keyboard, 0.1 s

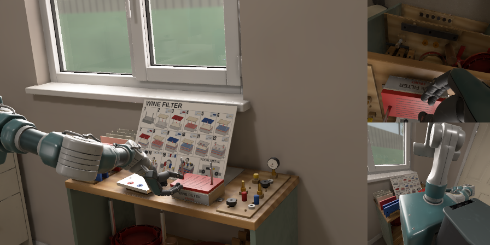R -62 618 1464, 82 18 55, -25 97 6, 16, tips 15 31 125, 24 62 126, 7 63 125, -10 42 57, -22 41 52. Base. Camera 701, -2 27 96, 100 7 0

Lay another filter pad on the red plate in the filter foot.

> a14 r7 w16 i4 e5 j4 ring 0 -2 4 little 1 -2 3
